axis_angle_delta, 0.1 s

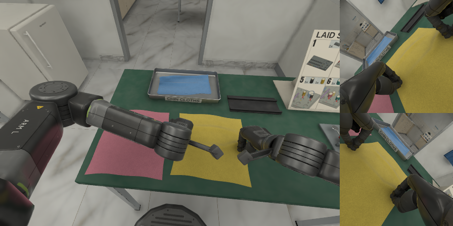R 357 -217 15, 3 -4 -100, 97 23 2, 0, tips 16 41 121, 24 45 124, 5 39 121, -10 43 56, -22 42 51. L 365 -9 16, 4 6 -100, -97 22 -2, 0, tips 15 -45 124, 24 -48 125, 6 -45 125, -10 -42 56, -22 -41 51. Base. Head 6 49. Camera 92 6 517, 62 7 -78, 10 -100 -1

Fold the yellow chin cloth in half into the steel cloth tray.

right position: 0.0 0.0 0.7; thumb: 0.3 2.5 -1.3; index: -0.6 -1.3 -0.7; middle: -0.1 -0.8 -0.6; ring: 0.0 0.0 0.0; little: 0.1 -0.1 0.1
left position: 0.0 0.0 0.8; rotation: -0.10 -0.98 -0.16 0.1; thumb: 0.4 -3.3 -1.9; index: -0.5 1.6 -0.8; middle: -0.2 1.5 -1.0; ring: 0.0 0.0 0.0; little: 0.0 0.0 0.0
base: 0.0 0.0 0.0
head: 0.1 -0.1
